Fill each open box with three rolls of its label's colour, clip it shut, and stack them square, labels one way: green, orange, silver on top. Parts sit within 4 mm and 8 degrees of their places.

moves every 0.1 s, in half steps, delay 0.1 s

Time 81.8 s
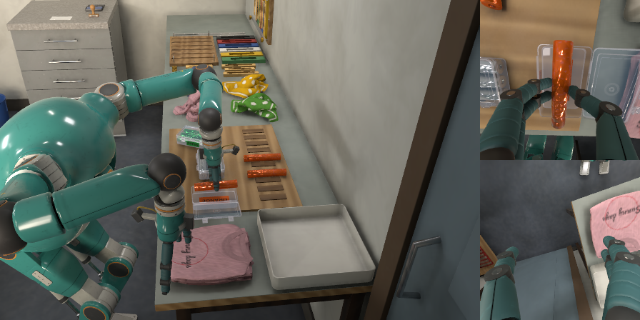C533 R467677423500600500514500599126t500425646i512574647m488574647e398633398 L484714541507600501512500401022t500520645i512481647m488481647e471654616

L497510497
L492518494
L490520495
L491516498
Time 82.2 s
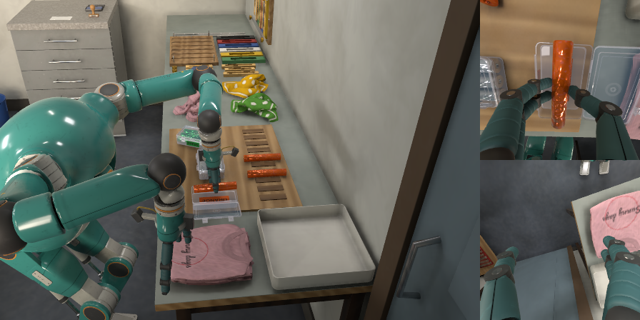C533 R467677423500600500514500599126t500425646i512574647m488574647e398633398 L483716540507600500512500401022t500520645i512481647m488481647e471655615

L496520501501498502500
L500524500499498504500
L504524499498500509500e501510498
L506520500499500511500t500494498i500506498m500505498e501510502
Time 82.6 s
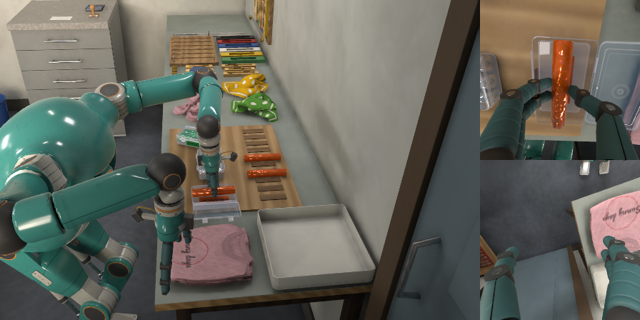C533 R467677423500600500514500599126t500425646i512574647m488574647e398633398 L482721540506600500513500401022t500520645i512481647m488481647e471657615

L504514501498500509500t500498499i500502499m500502499e500504500
Lt500501500i500499500m500499500e500502500
Lt500502500i500497500m500497500
Lt500503500i500496500m500496500
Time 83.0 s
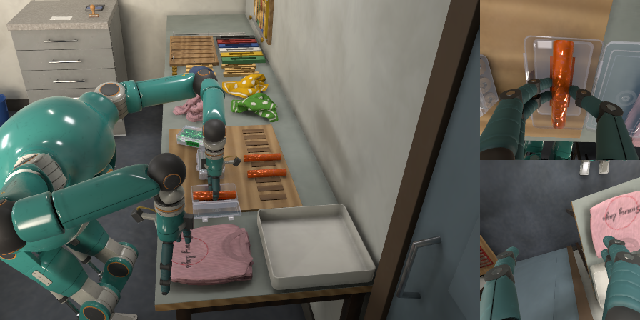C533 R467677423500600500514500599126t500425646i512574647m488574647e398633398 L483724540500600500512500401024t500522646i512481647m488481646e472658615

Lt500502500i500497500
L500500500t500501500
hold
L500498500
L500482500
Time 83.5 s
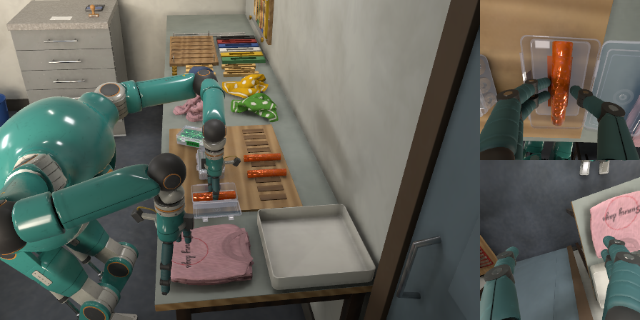C533 R467677423500600500514500599126t500425646i512574647m488574647e398633398 L483724540500600500512500401030t500524646i512477647m488477646e472658615

L502460501i500499500
L514442513
L533438528t500502500i500498500m500498500
L560458547
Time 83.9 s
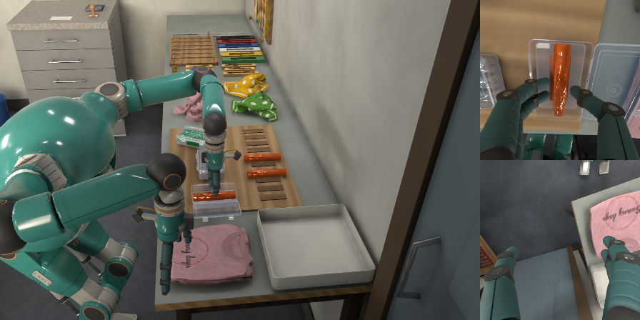C533 R467677423500600500514500599126t500425646i512574647m488574647e398633398 L484716541500600500512500401031t500524646i512477647m488477646e471655616

L582486566
L593500575499502498500
L593502577
L593500575
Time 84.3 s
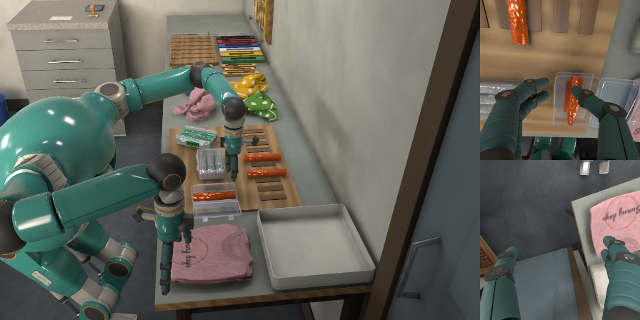C533 R467677423500600500514500599126t500425646i512574647m488574647e398633398 L500711554500600500512500401034t500526646i512475647m488475646e468653623

L592500573e497498505
L589502570499500498500
L581506564
L557516546
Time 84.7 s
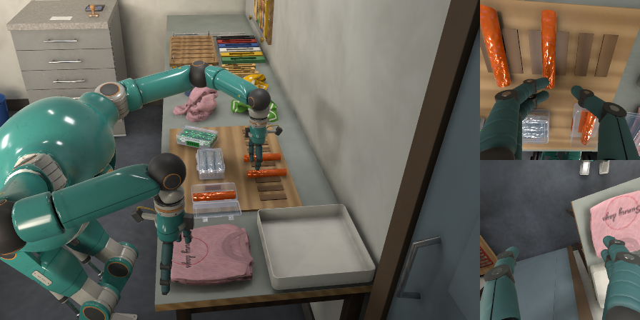C533 R467677423500600500514500599126t500425646i512574647m488574647e398633398 L520711570500600500512500401034t500526646i512475647m488475646e467654624

L532522524
L514514511
L503504503
hold
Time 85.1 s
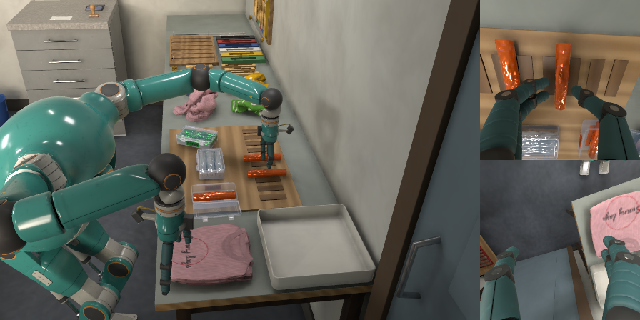C533 R467677423500600500514500599126t500425646i512574647m488574647e398633398 L528715577499600500512500401034t500526646i512475647m488475646e468656623

hold
hold
L499514498
L498530494
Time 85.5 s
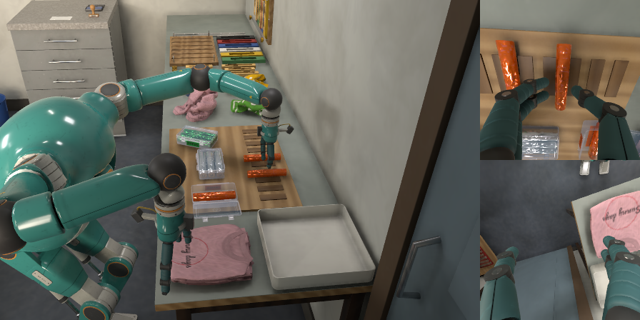C533 R467677423500600500514500599126t500425646i512574647m488574647e398633398 L528715577500600500512500401034t500526646i512475647m488475646e468656623

L498540494
L501540496500498500500
L499536496
L499528498t500495500i500505500m500504500
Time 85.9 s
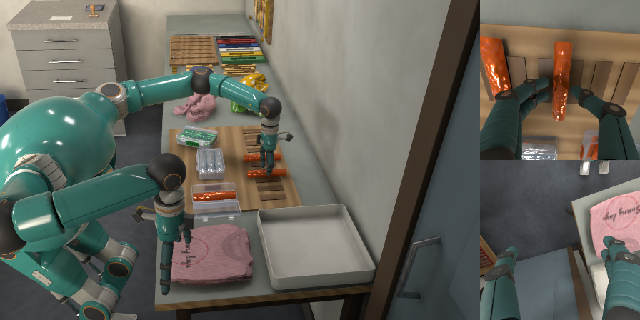C533 R467677423500600500514500599126t500425646i512574647m488574647e398633398 L528724576500600500512500401034t500526646i512475647m488475646e468659623

L500516500i500506500m500505500
L501508502t500495500
Lt500495500i500506500m500505500
Lt500499500i500501500m500505500
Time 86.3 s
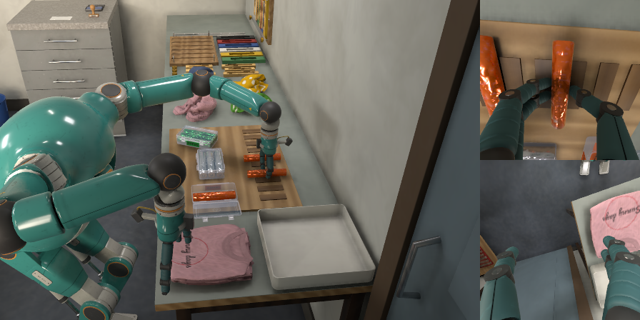C533 R467677423500600500514500599126t500425646i512574647m488574647e398633398 L528727576500600500512500401026t500522646i512480647m488479647e469661623

Lm500502500
Lt500495498i500504498m500502499
L500498500t500491497i500506498m500503498
L500478500t500489496i500508497m500506498
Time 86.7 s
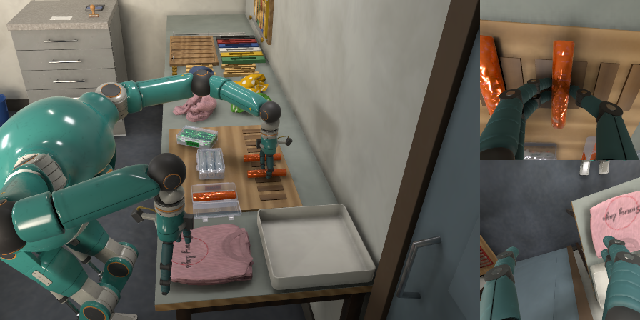C533 R467677423500600500514500599126t500425646i512574647m488574647e398633398 L528727576500600500512500401024t500522646i512481647m488480647e469661623

L499450498
L494422493t500491497
L483410484
L453434453499502498500
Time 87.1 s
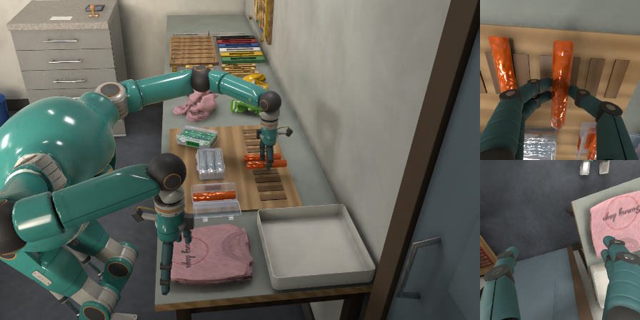C533 R467677423500600500514500599126t500425646i512574647m488574647e398633398 L527714575500600500513500401023t500520645i512481647m488481646e468657623

L424472424501502498500e497478503
L409494408501500498500e504486491
L405500403501500498500e511492480
L405502403501500498500e516496468
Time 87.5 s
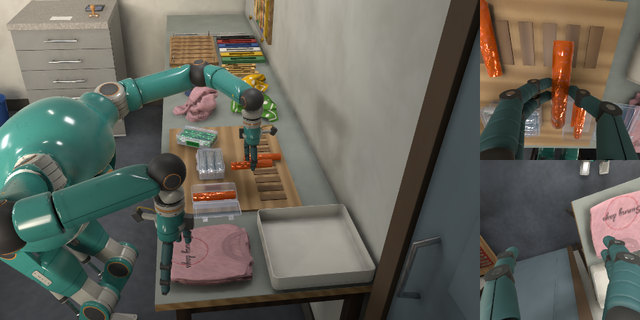C533 R467677423500600500514500599126t500425646i512574647m488574647e398633398 L511708559503600500512500401023t500520645i512481647m488481646e468652623

L406504405501500498500e519496457
L409506408499500498500e520496448
L415512416499500498500e519498444
L442524444
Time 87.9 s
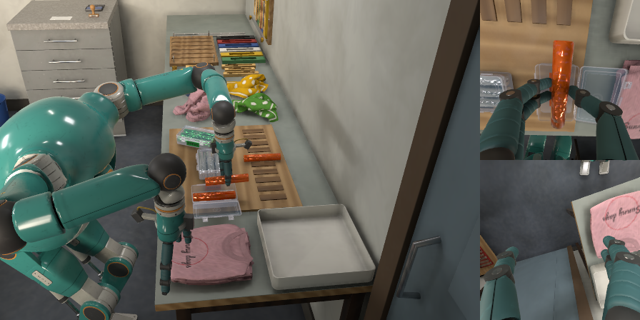C533 R467677423500600500514500599126t500425646i512574647m488574647e398633398 L491709538506600501512500401023t500520645i512481647m488481646e471651614

L471534473500500500500
L491526492
L499510498
hold
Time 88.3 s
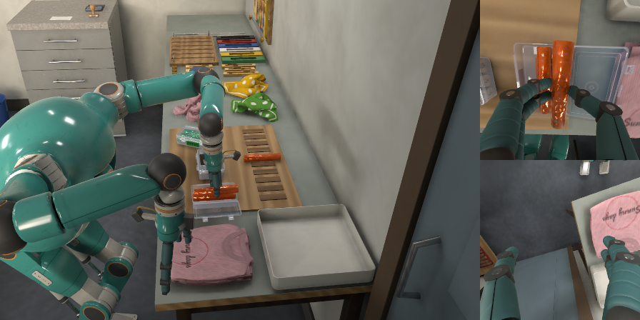C533 R467677423500600500514500599126t500425646i512574647m488574647e398633398 L485714533507600501511500401023t500520645i512481647m488481646e473653608

L500500500
L500500500
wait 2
L497510505500496500500
L492520509
L492522507500496500500
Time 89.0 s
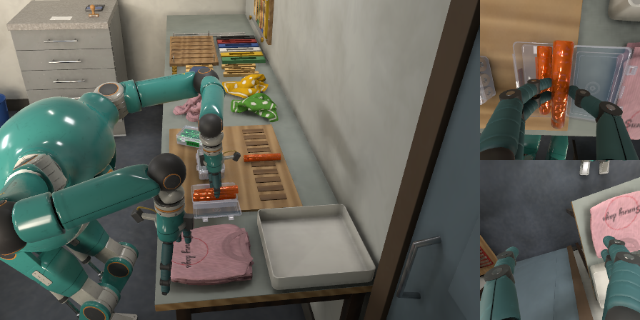C533 R467677423500600500514500599126t500425646i512574647m488574647e398633398 L484716533507600501513500401023t500520645i512481647m488481646e473654608

L492516500
L496510499499500504500
L500506500500502506500t500494498i500505498m500505498
L504504501499500504500t500498500i500502500m500502500
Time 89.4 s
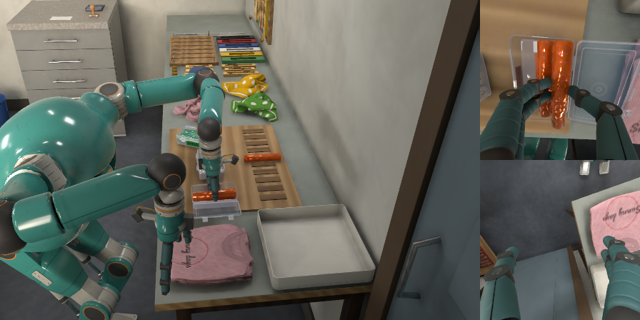C533 R467677423500600500514500599126t500425646i512574647m488574647e398633398 L483719534505600500514500401023t500520645i512481647m488481646e473656609

Lt500501500i500499500m500499500
L502502499t500502500i500498500m500498500
Lt500503500i500497500m500496500
Lt500503500i500496500m500496500
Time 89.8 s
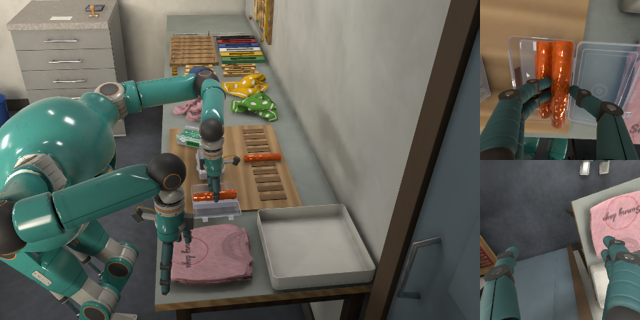C533 R467677423500600500514500599126t500425646i512574647m488574647e398633398 L483719534504600500514500401027t500523646i512479647m488479647e473656609

hold
hold
L501480502501500502500
L505460509499500504500
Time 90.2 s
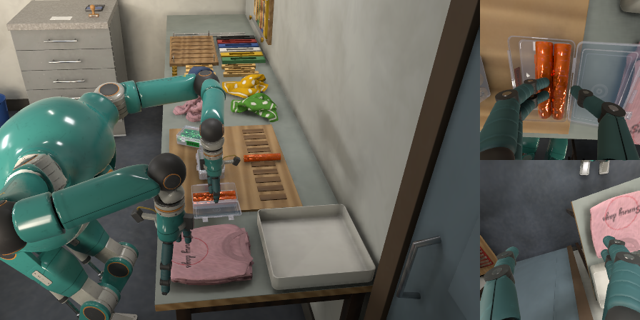C533 R467677423500600500514500599126t500425646i512574647m488574647e398633398 L483719534504600500514500401032t500525646i512476647m488476647e473656609

L524458539497500505500t500501500
L544470571499500504500
L557484594
L561496601500502500500e468494570
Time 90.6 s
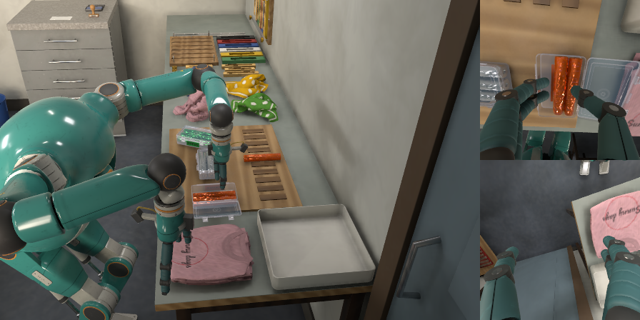C533 R467677423500600500514500599126t500425646i512574647m488574647e398633398 L490711544500600500514500401033t500526646i512476647m488475647e471653616

L562500605e467494564
L564500604e467498558
L564500604e468498549
L564502604500502500500
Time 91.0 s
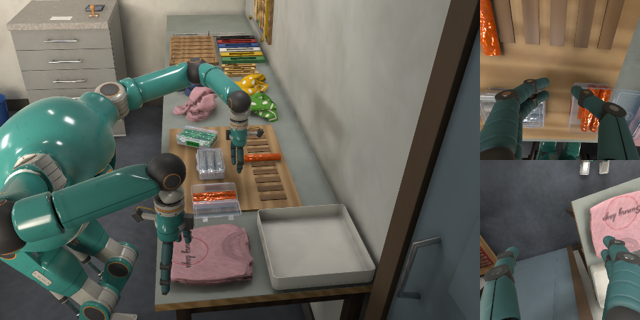C533 R467677423500600500514500599126t500425646i512574647m488574647e398633398 L504711567500600500513500401033t500526646i512476647m488475647e464652630

L564500604
L563500602
L560502599499500498500
L555504590
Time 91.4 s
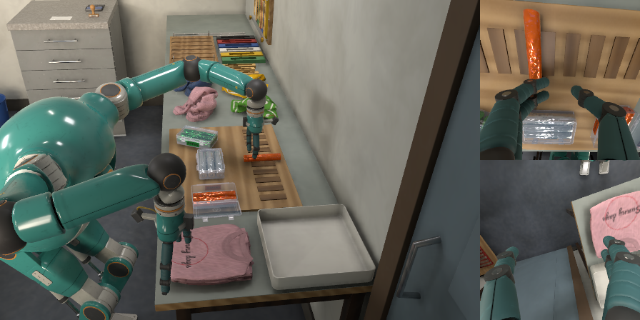C533 R467677423500600500514500599126t500425646i512574647m488574647e398633398 L517712589499600499512500401033t500526646i512476647m488475647e459653637

L540514565501502498500
L523522537
L510516514
L503506503
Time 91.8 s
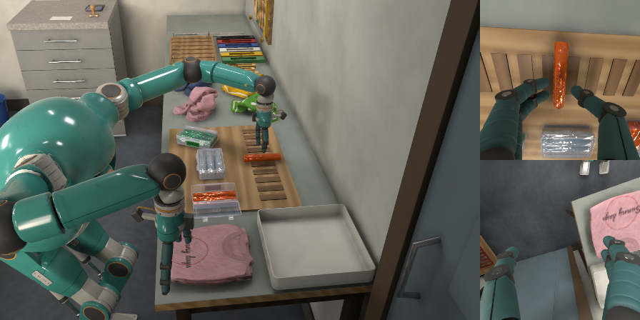C533 R467677423500600500514500599126t500425646i512574647m488574647e398633398 L525715602500600500512500401033t500526646i512476647m488475647e458655638

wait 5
L499500498
hold
hold
hold
L499514498
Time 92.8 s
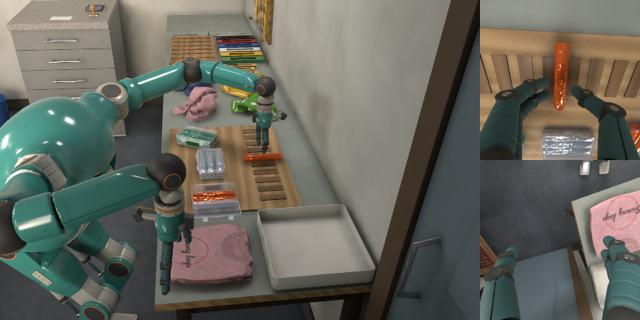C533 R467677423500600500514500599126t500425646i512574647m488574647e398633398 L525715601500600500512500401033t500526646i512476647m488475647e458655638

L499528498
L499536498500498500500
L499538498
L500534500
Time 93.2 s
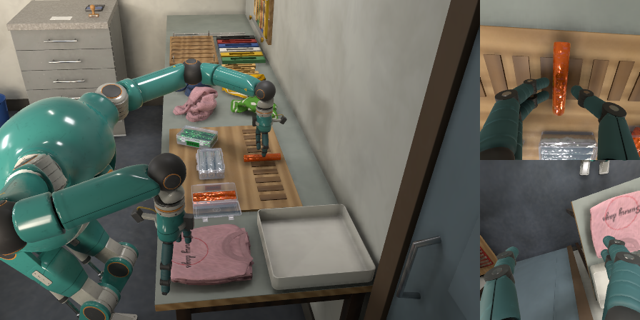C533 R467677423500600500514500599126t500425646i512574647m488574647e398633398 L525720601500600500512500401033t500526646i512476647m488475647e459657638

L500528500t500495500i500505500m500504500
L501518502i500506500m500505500
Lt500494500m500505500
Lt500494500i500506500m500505500
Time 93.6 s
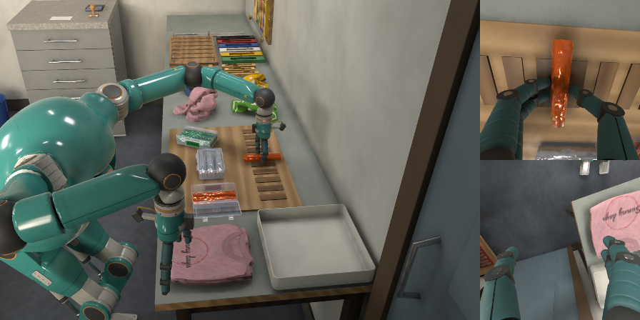C533 R467677423500600500514500599126t500425646i512574647m488574647e398633398 L525726601500600500512500401028t500523646i512479647m488478647e459660638

Lt500500499i500501500m500502500
Lt500496498i500504498m500503499
Lt500493497i500506497m500505498
L500498500t500489496i500508497m500507497
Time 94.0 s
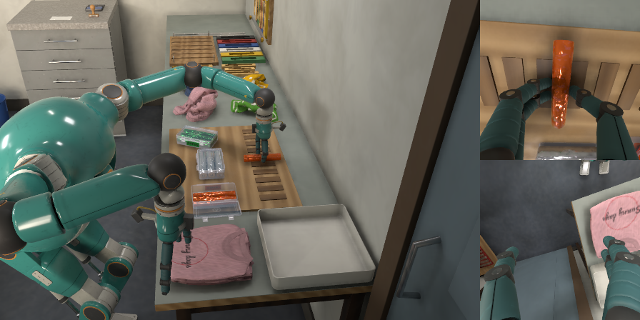C533 R467677423500600500514500599126t500425646i512574647m488574647e398633398 L525726601500600500512500401025t500522646i512480647m488480647e459660638

L499480498t500490497i500507498m500506498e501482498
L499456498e499474498
L497428497
L488416489
